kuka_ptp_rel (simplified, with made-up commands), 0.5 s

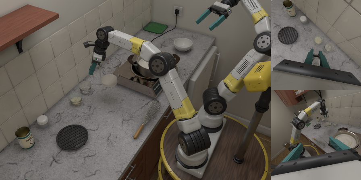R joints -23 -30 -55 82 28 110 111, 264 -351 515, 42 74 -53, 80 -58 -16, 110. L joints -39 45 -46 54 8 73 37, 762 50 273, 33 21 -92, 53 -85 0, 22. Camera -74 961 1205, 38 -64 -67, -86 -51 -1

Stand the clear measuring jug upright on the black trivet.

R: PTP_REL {A1 -0.06, A2 -0.01, A3 -0.10, A4 -0.04, A5 -0.01, A6 0.04, A7 -0.03}
L: PTP_REL {A1 10.30, A2 -1.74, A3 1.52, A4 5.85, A5 4.34, A6 -6.59, A7 -15.60}
L: GRIP(0.0)
